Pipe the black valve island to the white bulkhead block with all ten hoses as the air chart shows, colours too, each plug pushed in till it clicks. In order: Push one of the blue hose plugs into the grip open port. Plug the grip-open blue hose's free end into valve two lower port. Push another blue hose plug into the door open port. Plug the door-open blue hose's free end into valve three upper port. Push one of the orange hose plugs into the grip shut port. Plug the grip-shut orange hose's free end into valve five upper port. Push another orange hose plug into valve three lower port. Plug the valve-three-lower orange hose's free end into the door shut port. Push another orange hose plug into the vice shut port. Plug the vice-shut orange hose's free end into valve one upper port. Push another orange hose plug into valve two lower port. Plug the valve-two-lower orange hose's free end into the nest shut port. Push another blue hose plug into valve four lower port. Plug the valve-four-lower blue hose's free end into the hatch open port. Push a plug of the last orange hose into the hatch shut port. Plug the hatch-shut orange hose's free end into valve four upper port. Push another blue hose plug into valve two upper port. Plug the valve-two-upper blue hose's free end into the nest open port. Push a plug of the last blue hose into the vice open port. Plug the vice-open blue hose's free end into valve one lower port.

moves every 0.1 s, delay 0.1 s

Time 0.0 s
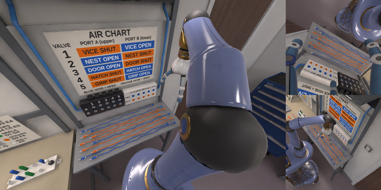C541 R540570342500600500409500459142t500418647i571541647m429541647e526534267 E476541

hold
B496502500
B487506500
B475511500
B466514500
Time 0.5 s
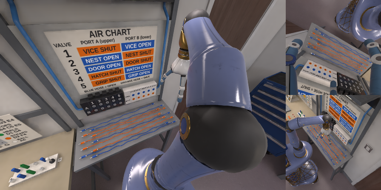C542 R540570342500600500409500459142t500418647i571541647m429541647e526534266 E476541

B462516500
B464516501
B471513501
B481508500
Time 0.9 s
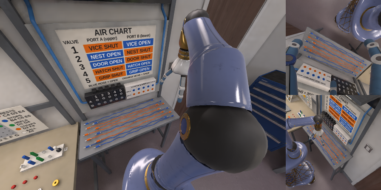C541 R540570342500600501409500459142t500418647i571541647m429541647e526534269 E476541

hold
hold
hold
hold
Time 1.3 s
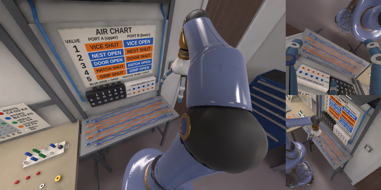C541 R540570342500600500409500459142t500418647i571541647m429541647e526534267 E476541

hold
hold
hold
R500503500e500503500
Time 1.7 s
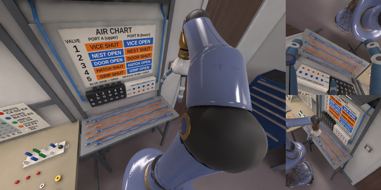C541 R540570342500600500409500459142t500418647i571541647m429541647e526534267 E476541

R500509500e500509500
R500515500e500516500
R500521500e500520499
R500527500e500521498
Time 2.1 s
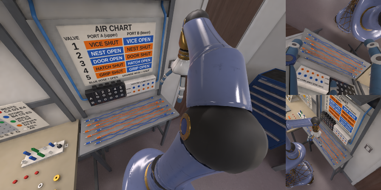C541 R540571342500600500409500459142t500418647i571541647m429541647e526534267 E476541

R500525500e500521498
R500521500e500521500
R500520500e500521500
R500521500e500521500
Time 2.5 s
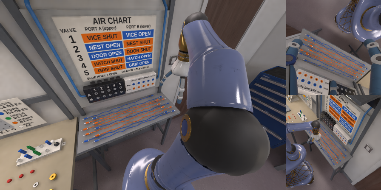C541 R540572342500600500409500459142t500418647i571541647m429541647e526534266 E476541

R500521500e500521500
R500520500e500521500
R500520500e500521500
R500520500e500521500
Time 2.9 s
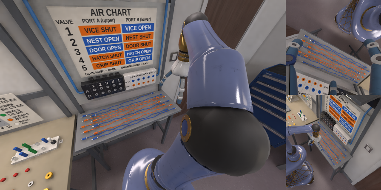C541 R540572342500600500409500459142t500418647i571541647m429541647e526534266 E476541

R500521500e500521500
R500520500e500521501
R500519500e500521501
R500515500e500521502
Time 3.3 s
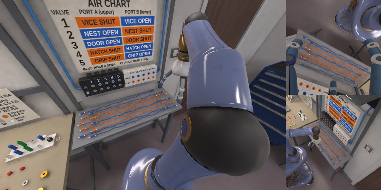C541 R540572342500600500409500459142t500418647i571541647m429541647e526534266 E476541

R500509500e500514502
hold
hold
hold
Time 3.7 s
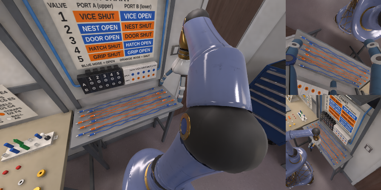C541 R540570342500600500409500459142t500418647i571541647m429541647e526534267 E476541

R500500500
hold
E508500
E528500
E550500
E558500
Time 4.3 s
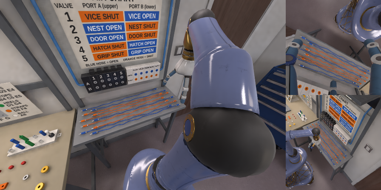C541 R550570338500600500406500467142t500418647i571541647m429541647e529534264 E481541

E545500
hold
hold
hold
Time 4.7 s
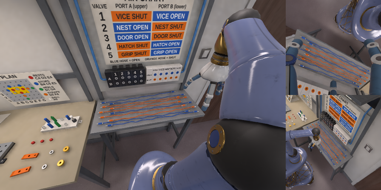C541 R566570329500600500402500482142t500418647i571541647m429541647e534534259 E490541

hold
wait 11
R500500503500504501500t500502500i498499500m502499500
R499500506501508503500t500508500i493496500m507496500
R499500510502512505500t500512500i490494500m510494500
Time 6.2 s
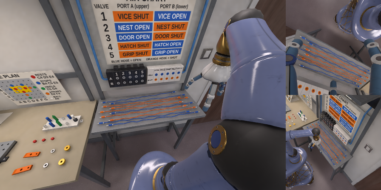C541 R566570330499600501401499486142t500420647i569540647m431540647e534534261 E490541

R499501512502514506500t500511500i491495500m509495500
R499503513502517506500t500508500i491495500m509495500
R498504514502518507500t500506500i491495500m509495500
R498505515502518507500t500505500i491495500m509495500
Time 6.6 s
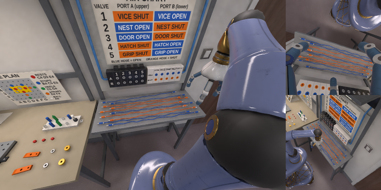C541 R565571335491599504401491508116t500433647i557533647m443533647e535534265 E490541

R498505516503519507500t500505500i491495500m509495500
R498506515503519507500t500507500i491495500m509495500
R498506513503518507500t500508500i491494500m509494500
R499506514503518507500t500508500i490494500m510494500
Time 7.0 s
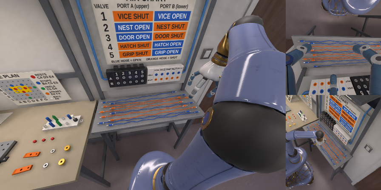C541 R564574342482598512409479536091t500442647i545526647m455526647e535534268 E490541

R498506515503519508500t500508500i490494500m510494500
R498507514502519508500t500508500i490494500m510494500
R499507514502518507500t500508500i489494500m511494500
R499507513503518507500t500510500i489494500m511494500
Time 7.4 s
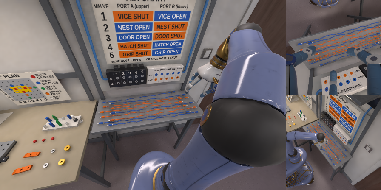C541 R563576348476595521425468558066t500452647i533519647m467519647e535535269 E490541

R499507513503519507500t500512499i489494499m511494499
R498507513503519507500t500512499i489493499m512493499
R498508513503518507500t500513500i489493500m511494500
R499508513503518507500t500512500i494497500m504498500
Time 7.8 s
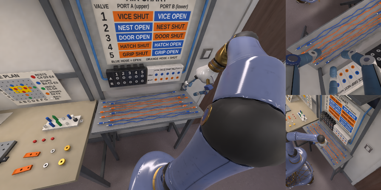C541 R562579354473592530444460573040t500465646i521512647m479512647e535534268 E490541

R499508513503519507500t500512500i495498500m504497500
R498508513502519507500t500512500i497499500m503498500
R498507512502518507500t500505498i490494496m510494496
R499508513503518507500t500501500i499499500m502499500
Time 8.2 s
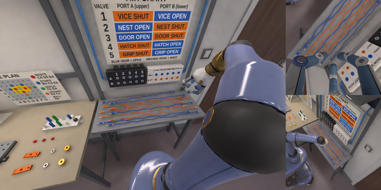C541 R561582359473588540470453583021t500481647i515509647m484509647e535534266 E490541

R499508513503519507500t500502499i497498499m503499499
R499508512503519506500t500512496i489494494m511494494
R498508512503519506500t500500501i502501501m498501501
R498509512503518507500t500499500i501500500m499500500
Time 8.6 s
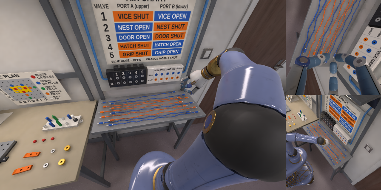C541 R561586365477584550498449586003t500487644i507504643m493504643e535534264 E490541

R498509513502518507500t500496502i508504503m493504503
R499509513502519507500t500499501
R498508513503519507500
R498508512503518507500
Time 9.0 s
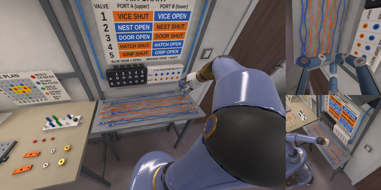C541 R560590371483580558526447581016t500483646i514507646m487508646e534534263 E490541

R498509513503518507500
R499509513502519507500
R498509513502519507500
R498509513503518507500
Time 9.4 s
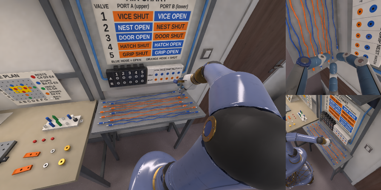C541 R560593377491577564552449569017t500483646i515508646m486508646e534534264 E490541

R498509514503518507500
R498509514503519507500
R497509514502519506500
R497508514502518506500
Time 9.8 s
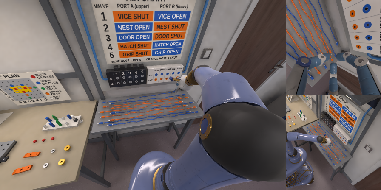C541 R559597383501574567573454550017t500483646i515508646m486508646e533534266 E490541

R498509514503518507500
R498509515503518507500
R498508514502518507500
R498506513502515506500
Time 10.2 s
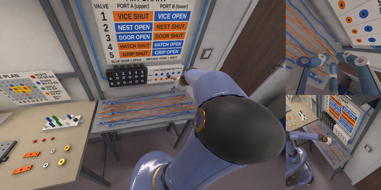C541 R559601389511573568588460528017t500483646i515508646m486508646e533535271 E490541

R498505510502512505500
R498503505502507502500
R499500502501503501500
hold
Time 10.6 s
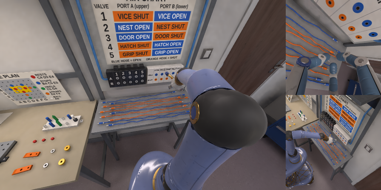C541 R558603392517572567593465514017t500483646i515508646m486508646e533535274 E490541

R501500500
hold
hold
R500500499
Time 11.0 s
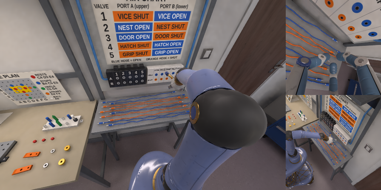C541 R558602392517572567593465513017t500483646i515508646m486508646e533535274 E490541

hold
hold
hold
R501502491501502500500t500494500i505504500m494504500
R502507485503505501500t500492500i507505500m492505500
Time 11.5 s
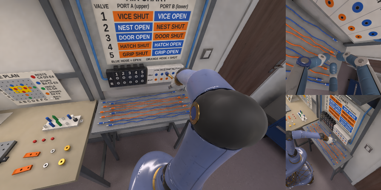C541 R558603392517572567593465513018t500483646i515508646m486508646e532535273 E490541

R506519492505507502500
R509533507505508502500
R510541522504507502500
R508542529504505502500
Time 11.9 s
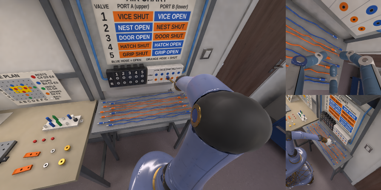C541 R561612391523568570594467501034t500475646i521513646m478513646e533535278 E490541

R507542534503504502500
R506540536503503501500
R507537537503503500500e468526557
R507535536503503500500e469530554
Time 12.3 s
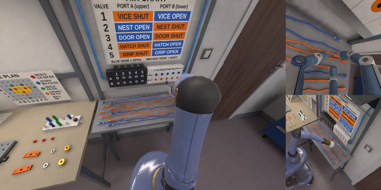C541 R564630405525566571595470495034t500475646i522513646m478513646e526543301 E490541

R506530531
R505525526502502500500
R504518517
R502512511
